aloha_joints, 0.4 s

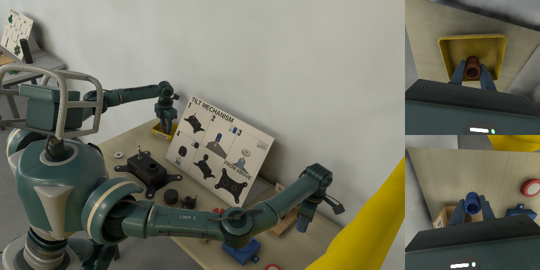R joints 94 62 -83 48 -96 99 -114, 493 -589 80, -1 -1 -100, -98 -17 1, 32. L joints 91 17 -90 47 90 -92 24, 621 172 37, 0 1 -100, -10 -100 -1, 32. Torso joints 256. Base. Camera -284 -748 926, 64 50 -58, 64 -77 5
[1.593, 0.302, -1.564, 0.822, 1.573, -1.603, 0.422, 0.29, 1.641, 1.082, -1.456, 0.838, -1.681, 1.732, -1.997, 0.29, 0.256, 0.000, 0.000, 0.000]

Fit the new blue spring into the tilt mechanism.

[1.586, 0.307, -1.563, 0.831, 1.570, -1.593, 0.426, 0.46, 1.641, 1.082, -1.456, 0.837, -1.681, 1.732, -1.997, 0.00, 0.256, 0.000, 0.000, 0.000]
